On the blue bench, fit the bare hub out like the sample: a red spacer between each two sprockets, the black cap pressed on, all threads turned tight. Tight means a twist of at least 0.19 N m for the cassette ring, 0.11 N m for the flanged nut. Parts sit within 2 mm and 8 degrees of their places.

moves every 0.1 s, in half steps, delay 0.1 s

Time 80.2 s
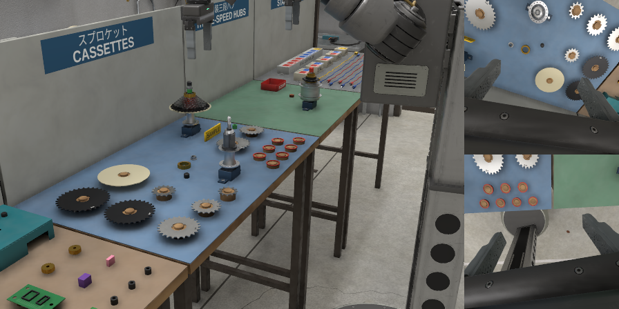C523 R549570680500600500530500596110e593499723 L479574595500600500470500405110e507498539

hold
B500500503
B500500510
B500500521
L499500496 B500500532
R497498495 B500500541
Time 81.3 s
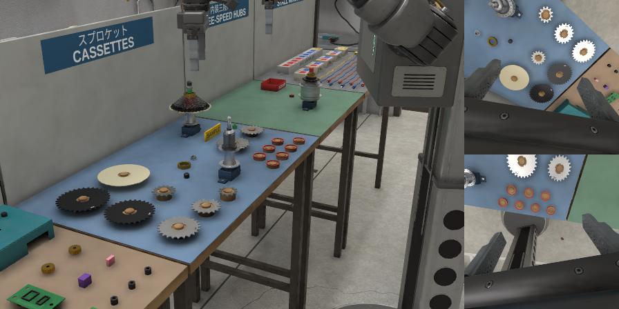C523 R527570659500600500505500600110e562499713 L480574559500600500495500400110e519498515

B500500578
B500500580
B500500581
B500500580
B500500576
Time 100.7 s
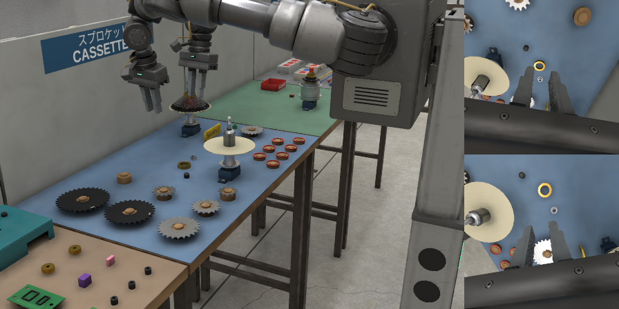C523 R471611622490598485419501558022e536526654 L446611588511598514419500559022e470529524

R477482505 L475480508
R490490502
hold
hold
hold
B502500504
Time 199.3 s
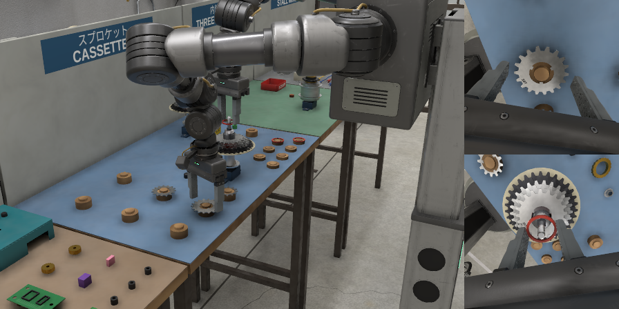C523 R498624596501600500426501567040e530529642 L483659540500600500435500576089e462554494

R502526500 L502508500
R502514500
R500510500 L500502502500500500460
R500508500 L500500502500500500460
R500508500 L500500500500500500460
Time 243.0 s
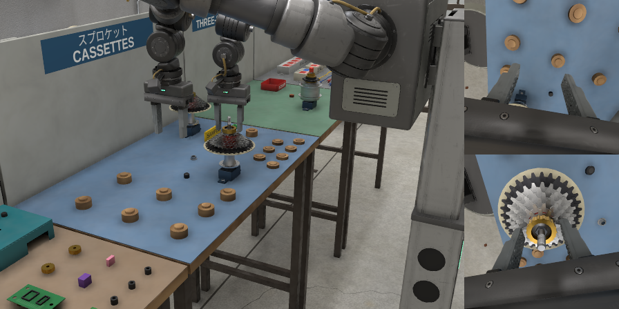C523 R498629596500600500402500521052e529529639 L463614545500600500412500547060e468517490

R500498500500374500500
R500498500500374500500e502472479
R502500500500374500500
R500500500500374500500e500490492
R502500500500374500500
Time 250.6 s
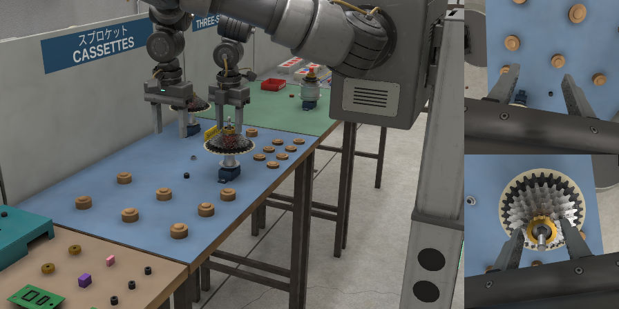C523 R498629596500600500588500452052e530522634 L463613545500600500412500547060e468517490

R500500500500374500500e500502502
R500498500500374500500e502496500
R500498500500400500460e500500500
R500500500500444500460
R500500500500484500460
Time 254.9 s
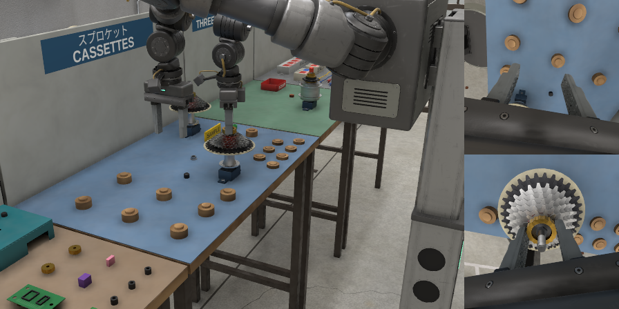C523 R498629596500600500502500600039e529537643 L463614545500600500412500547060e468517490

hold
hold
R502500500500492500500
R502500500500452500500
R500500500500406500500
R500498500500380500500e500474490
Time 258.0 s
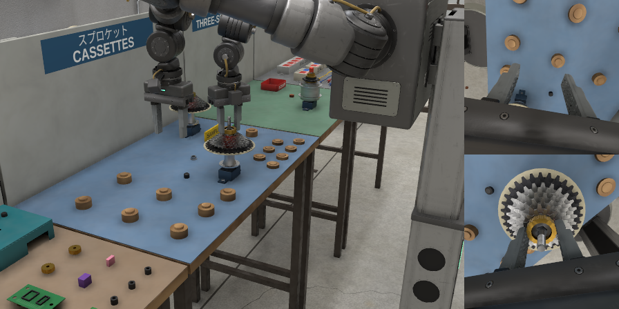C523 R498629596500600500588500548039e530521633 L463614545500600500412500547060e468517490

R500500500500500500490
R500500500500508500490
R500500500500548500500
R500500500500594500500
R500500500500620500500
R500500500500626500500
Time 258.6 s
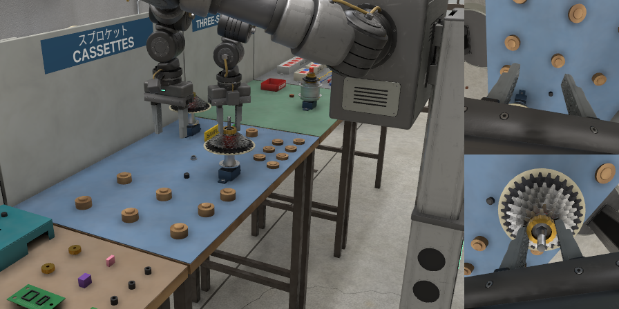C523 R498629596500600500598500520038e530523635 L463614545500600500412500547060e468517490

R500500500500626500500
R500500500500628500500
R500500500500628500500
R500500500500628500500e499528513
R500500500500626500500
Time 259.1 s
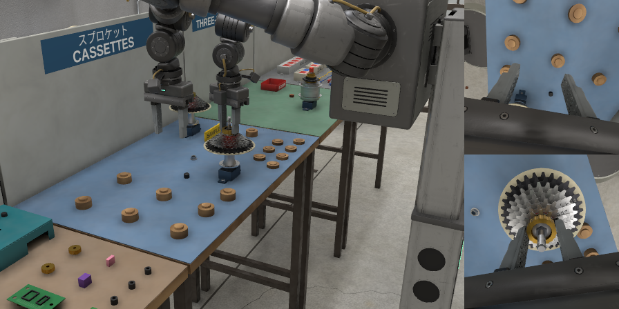C523 R498629596500600500562500422038e529531640 L463614545500600500412500547060e468517490

R500500500500626500500
R500500500500626500500e500516508
R500500500500626500500e500502502
R500500500500628500500e500502502
R500500500500626500500e500500498
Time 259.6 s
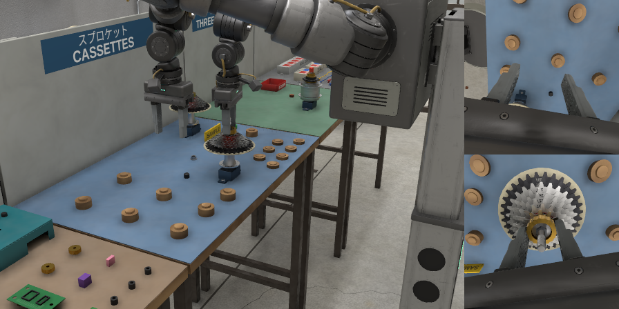C523 R498630596500600500460500408038e529536642 L463613546500600500412500547060e468517490

R500500500500626500500
R500500500500628502500e499498496
R500500500500628500500e500500498
R500500500500626500500e502488498
R500500500500626500500
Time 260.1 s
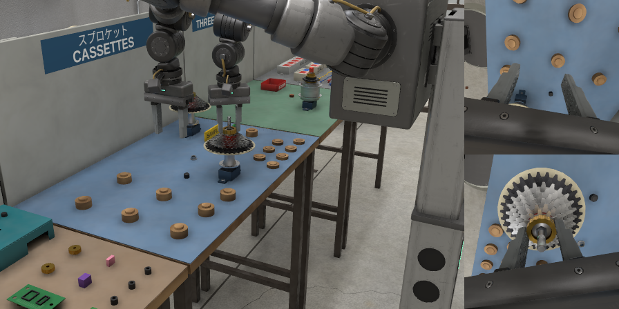C523 R498630596500600500400500494038e529536642 L463614546500600500412500547060e468517490

R500500500500628500500e500498498
R500500500500628500500e500498500
R500500500500626500500e500500500
R500500500500628500500e500502498
R500500500500618500500
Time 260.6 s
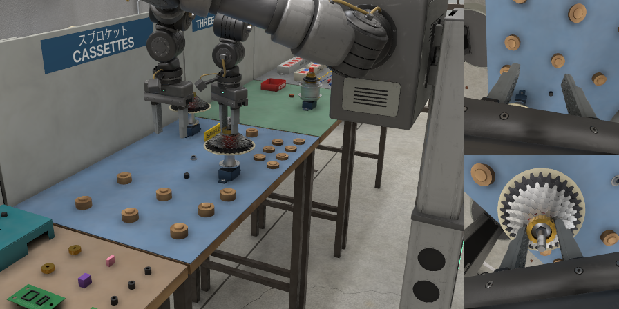C523 R498630596500600500448500586038e529536642 L463614545500600500412500547060e468517490

R500500500500580500500
hold
hold
hold
R500500500500500500514
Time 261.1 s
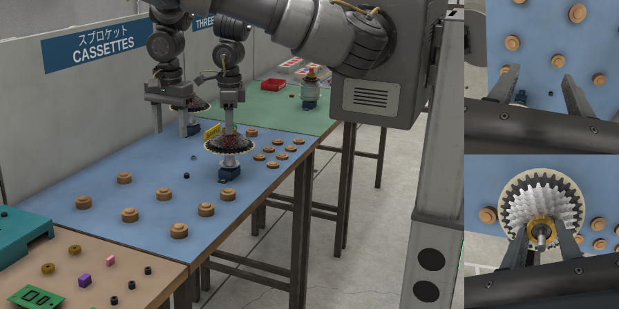C523 R498630596500600500502500600038e529538643 L463613545500600500412500547060e468517490

hold
hold
hold
hold
hold
R500500500500492500500
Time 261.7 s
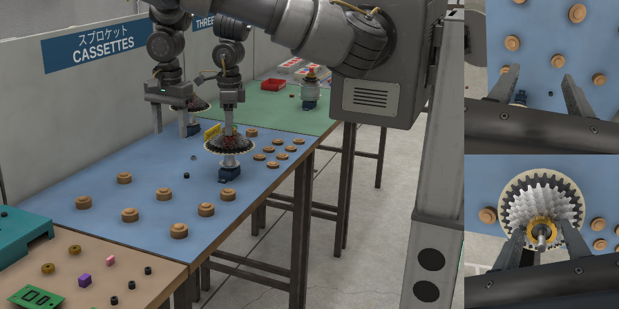C523 R498630596500600500502500600052e529538643 L463614545500600500412500547060e468517490

R500500500500452500500e498486490
R500500500500406500500
R500498500500380500500
R502500500500374500500e501470485
R502498500500374500500
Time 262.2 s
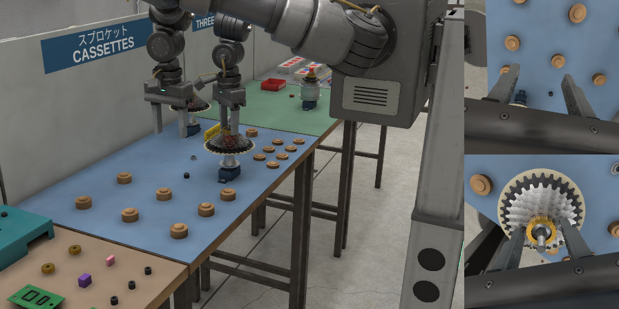C523 R498630596500600500442500582052e529534641 L463614545500600500412500547060e468517490

R500498500500374500500
R500498500500374500500e503468485
R500500500500372500500
R500500500500374500500
R500500500500372500500e502470479
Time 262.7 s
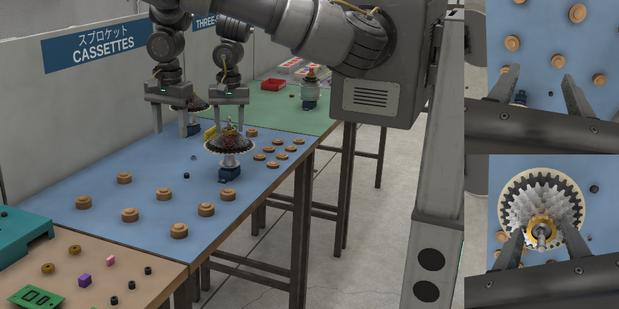C523 R498630596500600500401500487052e529527637 L463614545500600500412500547060e468517490

R500500500500374500500
R502500500500376500500e502486491
R502500500500374500500
R500500500500374500500e500500502
R500498500500374500500e501500504
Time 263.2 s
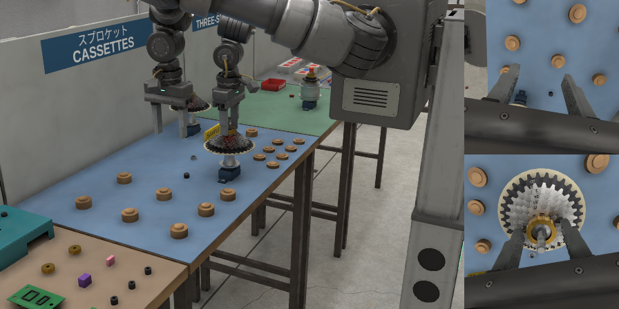C523 R498630596500600500466500406052e530522633 L463614545500600500412500547060e468517490

R500500502500374500500e501502506
R500500500500374500500e501502504
R500500500500374500500
R500500500500372500500e500500502
R500500500500374500500
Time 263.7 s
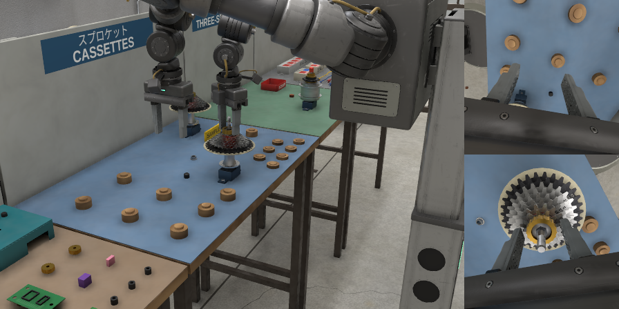C523 R498630596500600500568500426052e530522633 L463614546500600500412500547060e468517490

R500500500500374500500e499506506
R500498500500372500500e500500502
R500500502500374498500e499506504
R500500500500380500460
R500500500500422500460
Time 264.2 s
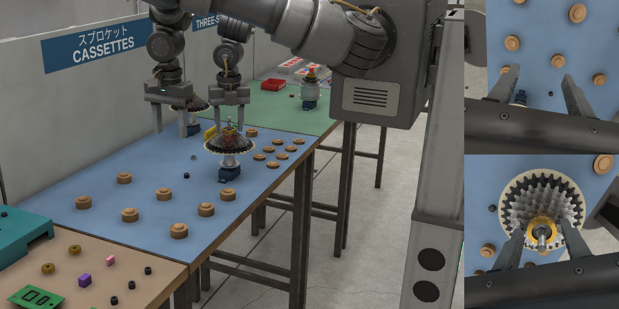C523 R498630596500600500597500526052e530522634 L463614546500600500412500547060e468517490

R502498500500468500460
R500498500500494500461
R500498500500508500500
R500498500500548500500
R500498500500592500500
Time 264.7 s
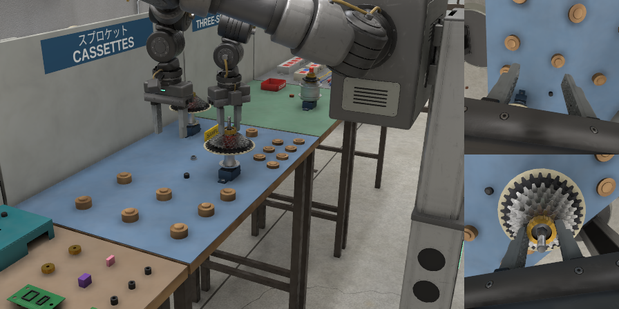C523 R498630596500600500590500544038e530521633 L463614546500600500412500547060e468517490

R500498500500618500500
R500498500500624500500
R500498500500624500500
R500498500500622500500
R500498500500622500500
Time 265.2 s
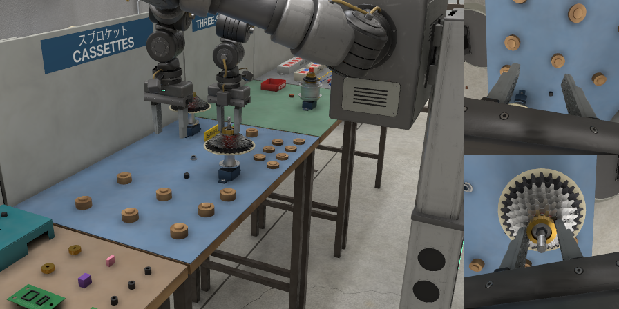C523 R498630596500600500591500458038e529527638 L463614546500600500412500547060e468517490

R500498500500624500500e498524511
R500498500500624500500
R500498500500624500500
R500498500500624500500
R500498500500622500500e501508506
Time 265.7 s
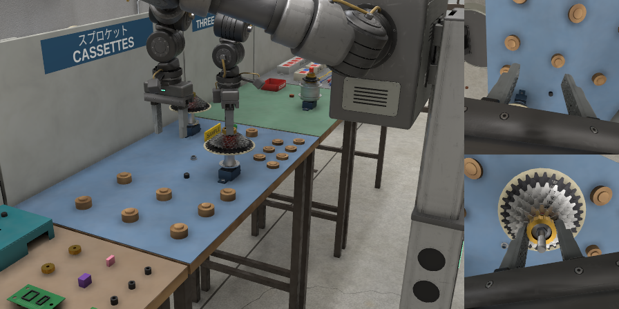C523 R498630596500600500497500400038e529535641 L463614545500600500412500547060e468517490

R500498500500624500500e500502500
R500498500500624500500e500500500
R500498500500622500500e500496498
R500498500500624500500e499498496
R500498500500624500500e499496494
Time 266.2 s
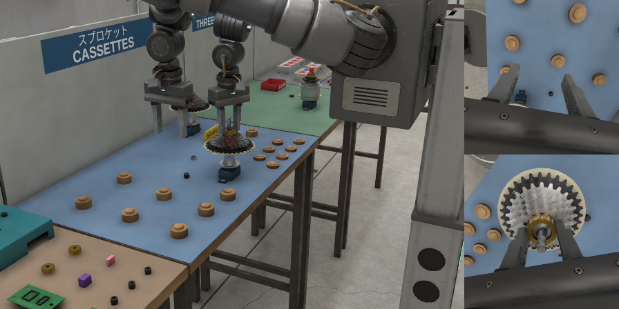C523 R498630596500600500411500454038e529536642 L463614546500600500412500547060e468517490

R500498500500626500500e500502500
R500498500500624500500e499496496
R500498500500624500500e500502500
R500498500500624500500e499498496
R500498500500626500500e500502498
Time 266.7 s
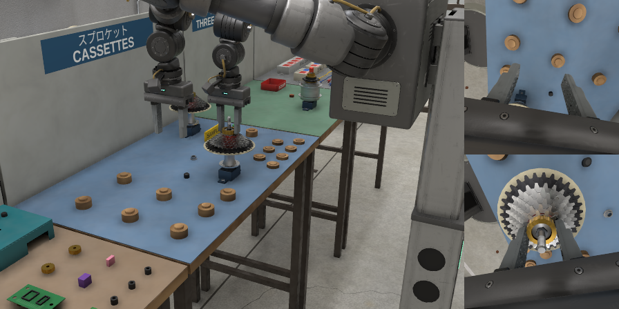C523 R498630596500600500416500555038e529536642 L463614546500600500412500547060e468517490

R500498500500626500500
R500500500500620500500e500502500
R500500500500578500500
R500500500500536500500
R500500500
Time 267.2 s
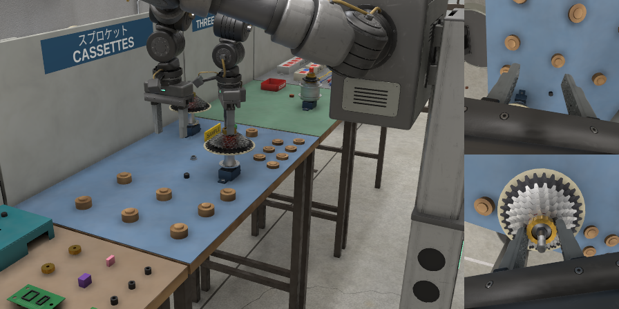C523 R498630596500600500487500599040e529536642 L463614545500600500412500547060e468517490

hold
hold
R502500500500500500514
Re499496496
hold
R500500500
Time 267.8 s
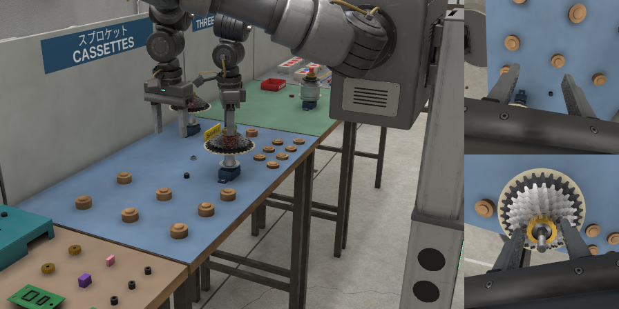C523 R498630596500600500488500599053e529536642 L463614545500600500412500547060e468517490

R500492500
R500476500
R501452504
R503428512
R503416532500498500500e526436525
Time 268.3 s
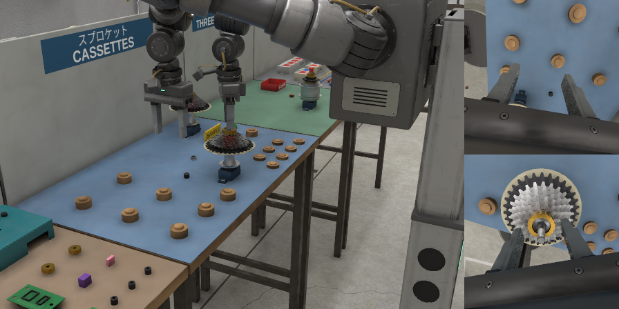C523 R498625596500600500489500599053e530533643 L463614546500600500412500547060e468517490

R503420561500492500500e538432541
R506444591500482500500e547434553
R506474611500474500500e551452563
R505500618500470498500
R503520618500468498500
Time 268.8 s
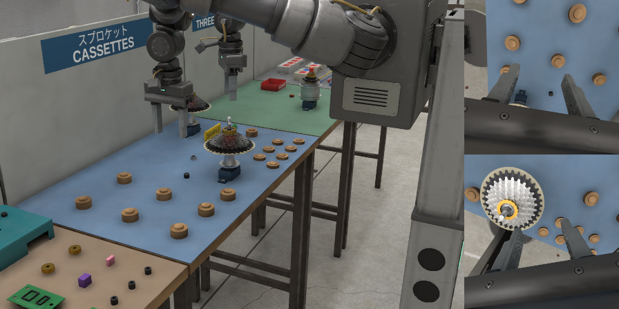C523 R499610616499600500475500597053e539518653 L463614545500600500412500547060e468517490

R503532616500468500476
R504542614500468500500
R506546613502468500500e532522550
R506550609502468500500e528522543
R506554609500466502500
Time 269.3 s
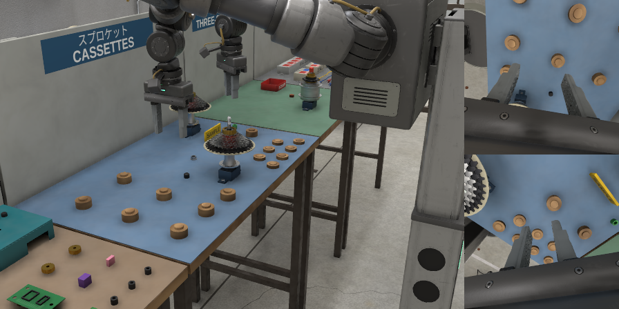C523 R500619644500600500450500586029e548522669 L463613546500600500412500547060e468517490

R505558607500466502500e526546543
R505560607500468502500e523554540
R504562603502468500500e520560535
R504564603502468500500e517570531
R505566599502466500500e513566524
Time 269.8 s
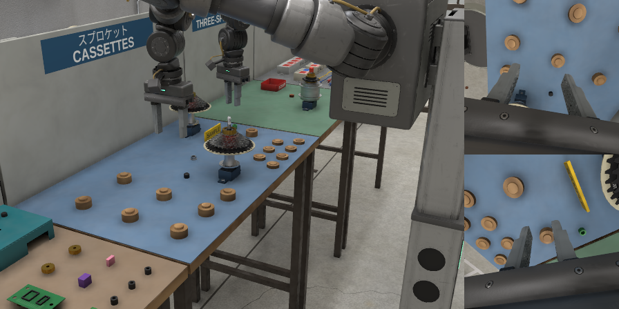C523 R501632668500600500430500571029e554533679 L463614546500600500412500547060e468517490

R503568600500466502500e510568516
R503568598500468502500e504566507
R504568591500474500500e493572497
R503562579502484500500e489568488
R500552557502492502500e487552487
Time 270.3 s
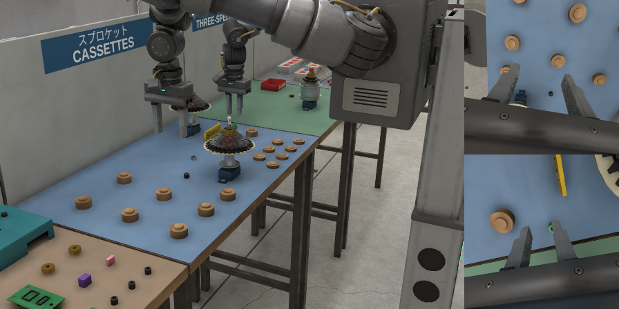C523 R502651695501600499412501548029e556550682 L463613546500600500412500547060e468517490

R499542533
R499526513
R501512504500500500500
R498502500
hold
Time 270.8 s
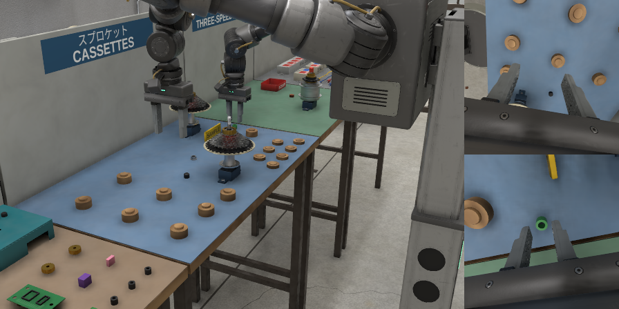C523 R502658702500600500411500546029e553559679 L463614545500600500412500547060e468517490

R500500498
R500502498
R500518500
R502534500e496536491
R502532500
R500518502
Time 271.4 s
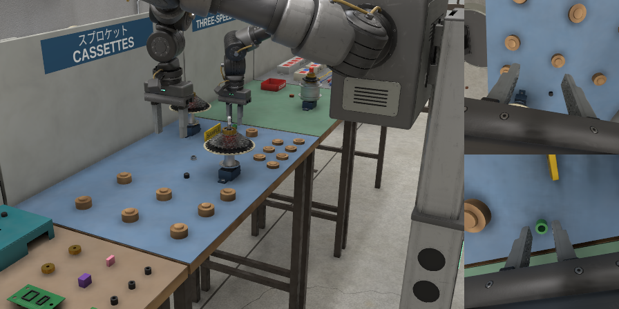C523 R502662701500600500411500546029e553563678 L463614545500600500412500547060e468517490

hold
hold
hold
R500500500500500500471
R500500500
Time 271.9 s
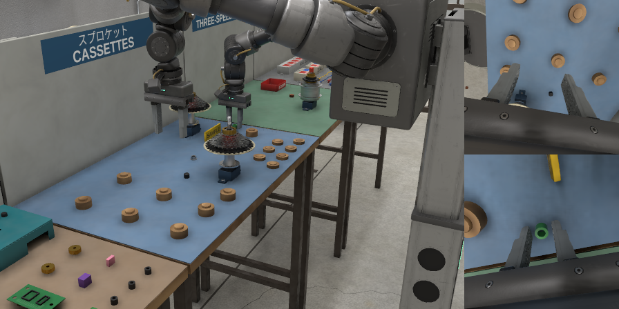C523 R502664701500600500411500546029e552565677 L463613545500600500412500547060e468517490

hold
hold
hold
hold
R500484492
R500454480
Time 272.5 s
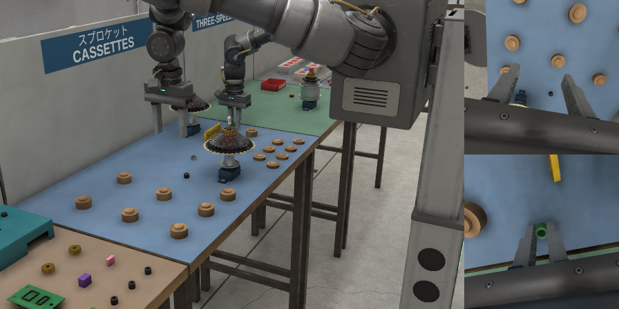C523 R502664701500600500411500546016e552565677 L463614545500600500412500547060e468517490

R499432459
R497428431
R497436411
R495442403
R494446399
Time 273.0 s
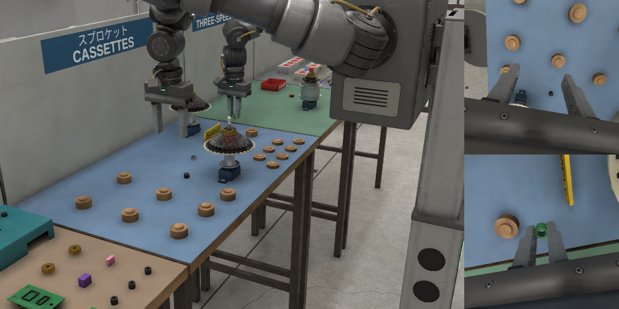C523 R502649687500600501411499546016e557554683 L463613545500600500412500547060e468517490

R496448398
R496450398e485468487
R496452397e477458478
R495454395e468452468
R495454395e468452464
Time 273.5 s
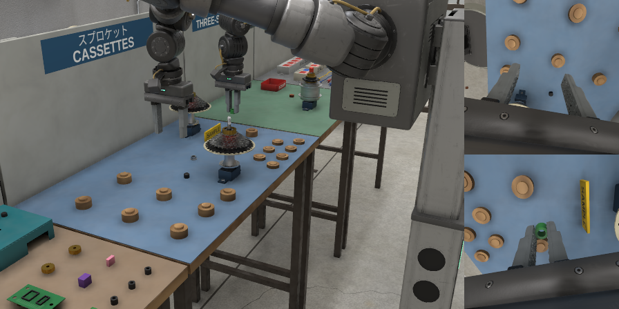C523 R501636662500600501411499546016e555545681 L463613546500600500412500547060e468517490

R495456395e466448458
R495458395e463456453
R498458396e462462449
R497460394e463462445
R495460395e464456438
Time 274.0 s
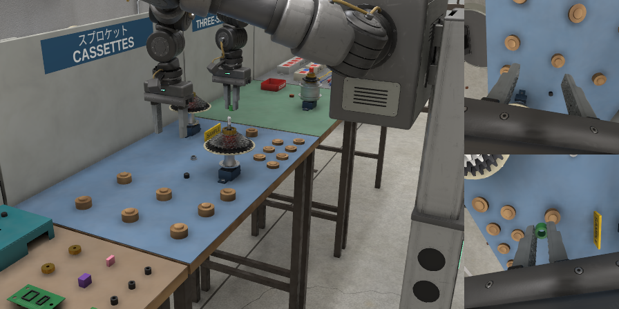C523 R500625635500600500411500547016e546533670 L463614546500600500412500547060e468517490

R495460393e463464434
R495462393e465472434
R497464392e467476432
R496468398
R497474411
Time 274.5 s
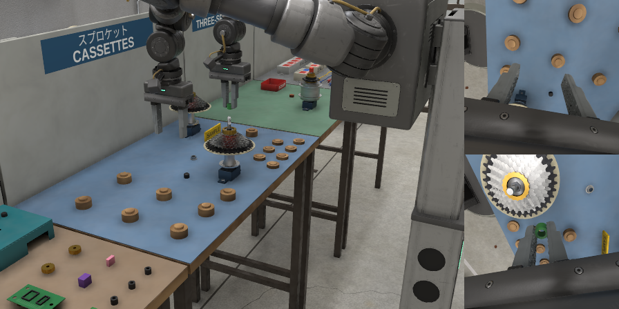C523 R498616609500600500411500547016e537525653 L463614545500600500412500547060e468517490

R497486429
R498500455
R499508478
hold
hold
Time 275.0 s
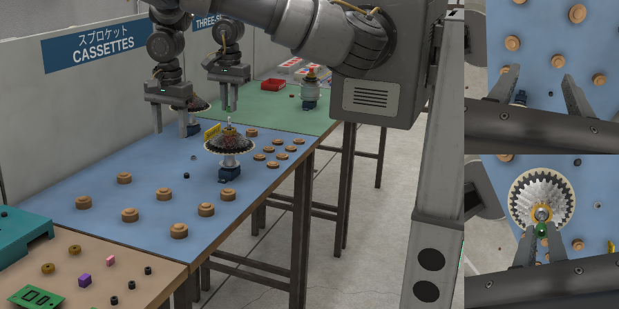C523 R498614596500600500411500547016e532524642 L463614545500600500412500547060e468517490

hold
hold
R500510498
R500520498
R500520500
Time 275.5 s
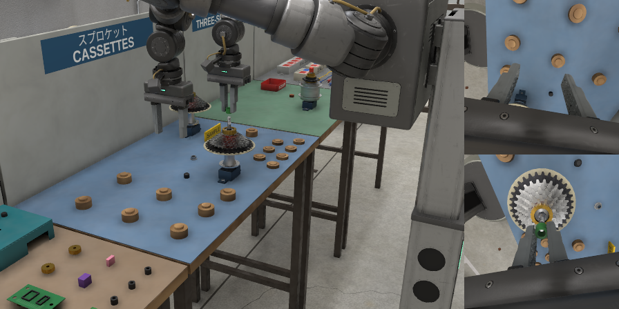C523 R498616596500600500411500546016e532525642 L463614545500600500412500547060e468517490

R500512500
R500508500
R500506500
R500504500
R500502500
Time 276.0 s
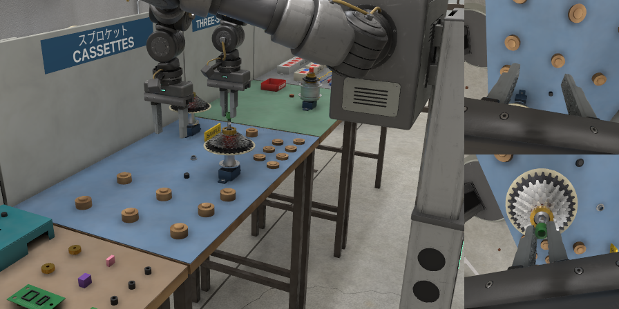C523 R498619596500600500411500546016e531527642 L463614545500600500412500547060e468517490

hold
hold
hold
R500512500
R500526500
R500536500
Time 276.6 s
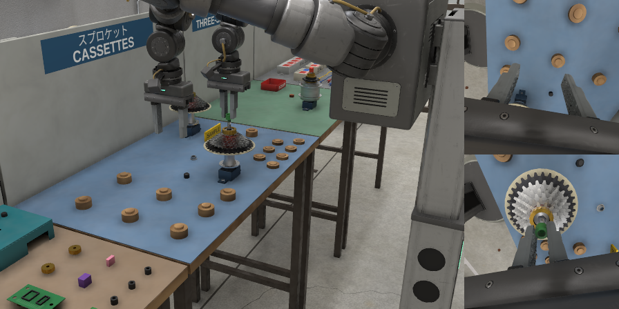C523 R498620596500600500411500546016e531528642 L463613545500600500412500547060e468517490

R500536500
R500526500
R502514500500500500520
hold
hold
